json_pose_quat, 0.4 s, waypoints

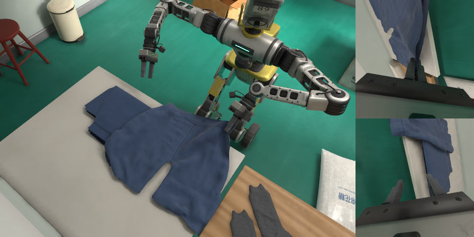R 432 -337 69, 66 36 -66, 71 0 71, 60. L 467 161 85, 78 -9 -62, -50 50 -71, 3. Base. Camera 1097 340 1052, -46 -33 -82, -60 80 2
{"right": {"position": [0.432, -0.337, 0.069], "rotation": [0.145, 0.591, 0.693, 0.385], "gripper": 0.060}, "left": {"position": [0.467, 0.161, 0.085], "rotation": [0.358, -0.433, 0.789, -0.251], "gripper": 0.003}, "base": [0.000, 0.000, 0.000]}

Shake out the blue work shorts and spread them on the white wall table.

{"left": {"position": [0.467, 0.131, 0.114], "rotation": [0.380, -0.320, 0.848, -0.185], "gripper": 0.000}}
